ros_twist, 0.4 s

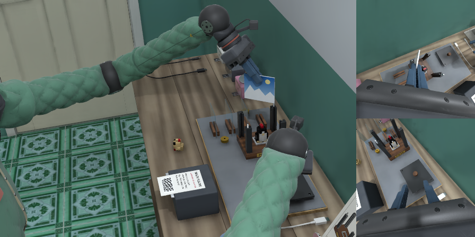R 842 -37 910, 21 59 -78, 94 -33 0, 40. L 860 293 989, 51 -37 -78, -59 -81 0, 2. Camera 518 -1003 1732, 6 84 -54, 99 -14 -9

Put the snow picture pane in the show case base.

right_twist: {linear: {x: 0.000, y: 0.000, z: 0.000}, angular: {x: 0.00, y: 0.00, z: 0.00}}
right_gripper: {position: 0.040}
left_twist: {linear: {x: -0.017, y: -0.035, z: -0.002}, angular: {x: -0.01, y: 0.00, z: 0.71}}
left_gripper: {position: 0.000}
